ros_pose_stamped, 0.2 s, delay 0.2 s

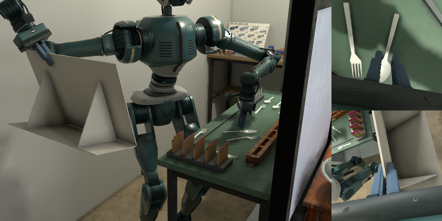R 259 -557 392, 37 46 -81, 48 -84 -26, 3. L 336 206 38, -5 -9 -99, -87 49 0, 19. Base. Camera 1429 -716 623, -84 42 -34, 45 89 -1
right_pose: {position: {x: 0.2589, y: -0.5568, z: 0.3924}, orientation: {x: -0.929, y: -0.206, z: -0.240, w: 0.193}}
right_gripper: {position: 0.0029}
left_pose: {position: {x: 0.3359, y: 0.2062, z: 0.0379}, orientation: {x: 0.504, y: -0.862, z: 0.028, w: 0.044}}
left_gripper: {position: 0.0186}
base: {forward: 0.0000, left: 0.0000, turn_left: 0.000}

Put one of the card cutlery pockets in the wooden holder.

right_pose: {position: {x: 0.2587, y: -0.5567, z: 0.3932}, orientation: {x: -0.928, y: -0.206, z: -0.243, w: 0.194}}
right_gripper: {position: 0.0000}
left_pose: {position: {x: 0.3380, y: 0.1898, z: 0.0555}, orientation: {x: 0.617, y: -0.785, z: 0.034, w: 0.039}}
